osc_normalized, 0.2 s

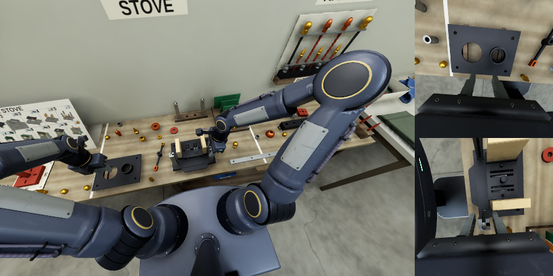R 339 -91 150, 0 25 -97, 100 0 0, 38. L 341 409 140, 0 -1 -100, 0 -100 1, 38. Base. Camera 40 -13 756, 52 -11 -85, -20 -98 0

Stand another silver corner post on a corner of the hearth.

[0.000, 0.004, 0.052, 0.000, 0.000, 0.000, 0.31, 0.037, -0.036, 0.007, 0.000, 0.000, 0.000, 0.26, 0.000, 0.000, 0.000]
